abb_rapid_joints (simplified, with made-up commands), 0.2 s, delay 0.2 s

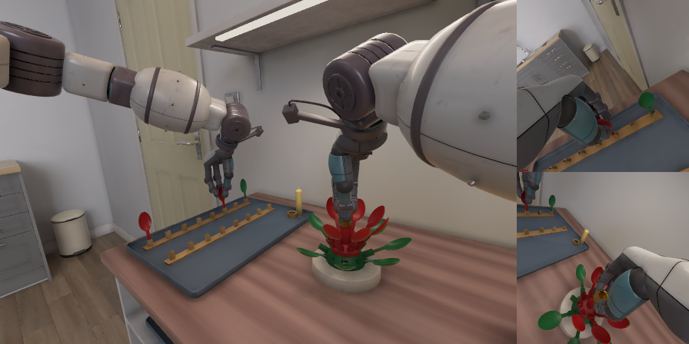R joints 99 28 -68 101 49 -76 43, 785 52 138, 1 1 -100, 91 42 1, 17, tips 22 38 153, 34 75 154, 8 76 154. L joints 132 46 -123 77 73 -89 125, 830 496 85, 0 -1 -100, 5 -100 1, 9, tips 22 -42 153, 34 -72 155, 9 -72 155. Torso joints 416. Base. Camera 348 -147 323, 70 68 -23, 68 -73 -7
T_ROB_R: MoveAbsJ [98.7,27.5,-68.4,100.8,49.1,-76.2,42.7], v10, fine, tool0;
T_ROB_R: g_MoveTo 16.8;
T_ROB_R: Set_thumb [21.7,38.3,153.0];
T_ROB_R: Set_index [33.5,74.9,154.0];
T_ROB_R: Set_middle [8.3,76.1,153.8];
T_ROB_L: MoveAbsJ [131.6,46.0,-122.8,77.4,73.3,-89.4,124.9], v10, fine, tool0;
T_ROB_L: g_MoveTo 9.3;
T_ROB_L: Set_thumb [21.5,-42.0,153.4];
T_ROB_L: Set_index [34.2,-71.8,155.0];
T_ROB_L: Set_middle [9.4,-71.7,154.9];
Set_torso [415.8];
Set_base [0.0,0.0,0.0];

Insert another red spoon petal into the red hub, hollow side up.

T_ROB_R: MoveAbsJ [98.3,27.5,-68.7,100.5,49.1,-76.0,42.6], v20, fine, tool0;
T_ROB_R: g_MoveTo 1.9;
T_ROB_R: Set_thumb [24.3,57.9,147.2];
T_ROB_R: Set_index [32.5,66.2,151.3];
T_ROB_R: Set_middle [8.2,69.3,151.1];
T_ROB_L: MoveAbsJ [131.3,45.9,-122.7,77.2,73.1,-89.2,124.9], v10, fine, tool0;
T_ROB_L: g_MoveTo 0.0;
T_ROB_L: Set_thumb [21.6,-49.9,153.5];
T_ROB_L: Set_index [33.9,-64.1,155.0];
T_ROB_L: Set_middle [9.4,-63.9,154.9];
